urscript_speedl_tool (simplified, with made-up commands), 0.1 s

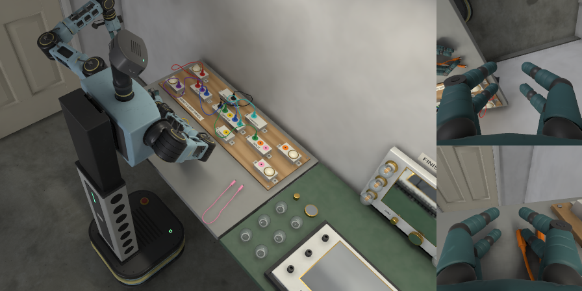R -251 1467 1439, -47 32 83, 87 -2 50, 26, tips 19 -21 131, 19 21 131, -19 27 132, -19 -21 131. L -396 1272 1613, 13 99 5, -38 0 92, 33, tips 19 25 131, 19 -25 131, -19 -25 131, -19 24 131. Base. Camera 1500, 6 79 61, 100 -7 0

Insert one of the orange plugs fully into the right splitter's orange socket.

right: speedl(in_tool([0.000, 0.000, 0.000, 0.00, 0.00, 0.00]), a=5)
right: rq_move(196)
right: set_thumb([0.000, 0.000, 0.000])
right: set_index([0.000, 0.000, 0.000])
right: set_middle([0.000, -0.015, 0.000])
right: set_ring([0.000, 0.000, 0.000])
left: speedl(in_tool([0.000, 0.000, 0.000, 0.00, 0.00, 0.00]), a=5)
left: rq_move(179)
left: set_thumb([0.000, 0.000, 0.000])
left: set_index([0.000, 0.000, 0.000])
left: set_middle([0.000, 0.000, 0.000])
left: set_ring([0.000, 0.000, 0.000])
set_base([0.000, 0.000, 0.00])
